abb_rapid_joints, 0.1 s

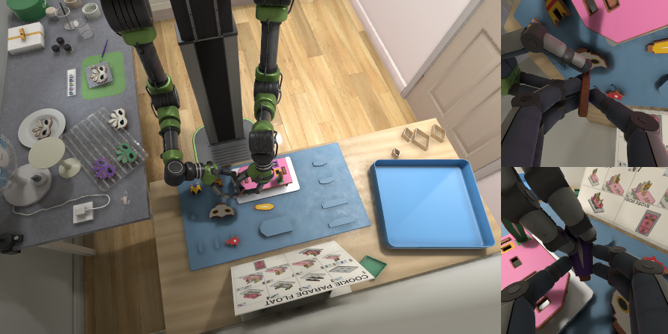R joints 0 1 98 71 -94 22, 555 -25 137, 61 68 -39, 75 -66 4, 22, tips 0 -23 146, 12 17 147, -12 16 147. L joints -18 13 108 -8 -93 -99, 566 0 164, 13 -60 -79, 59 68 -42, 6, tips 0 12 146, 12 -12 147, -12 -11 147. Torso joints 703. Base. Camera 904 -37 1172, -38 8 -92, 23 97 -1
T_ROB_R: MoveAbsJ [0.4,1.0,98.3,71.4,-94.1,22.1], vmax, fine, tool0;
T_ROB_R: g_MoveTo 21.7;
T_ROB_R: Set_thumb [0.0,-22.5,145.7];
T_ROB_R: Set_index [11.5,16.9,147.2];
T_ROB_R: Set_middle [-11.5,15.6,146.9];
T_ROB_L: MoveAbsJ [-18.2,12.9,108.0,-7.6,-93.0,-98.9], vmax, fine, tool0;
T_ROB_L: g_MoveTo 6.3;
T_ROB_L: Set_thumb [0.0,12.1,145.5];
T_ROB_L: Set_index [11.5,-11.6,146.8];
T_ROB_L: Set_middle [-11.5,-11.1,146.7];
Set_torso [702.8];
Set_base [0.0,0.0,0.0];

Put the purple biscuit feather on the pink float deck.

T_ROB_R: MoveAbsJ [0.5,1.0,98.4,71.4,-94.2,22.2], vmax, fine, tool0;
T_ROB_R: g_MoveTo 7.1;
T_ROB_R: Set_thumb [0.0,-20.6,144.7];
T_ROB_R: Set_index [11.5,14.9,146.2];
T_ROB_R: Set_middle [-11.5,12.7,146.0];
T_ROB_L: g_MoveTo 0.0;
T_ROB_L: Set_thumb [0.0,6.8,143.3];
T_ROB_L: Set_index [11.5,-6.7,144.7];
T_ROB_L: Set_middle [-11.5,-6.9,144.9];
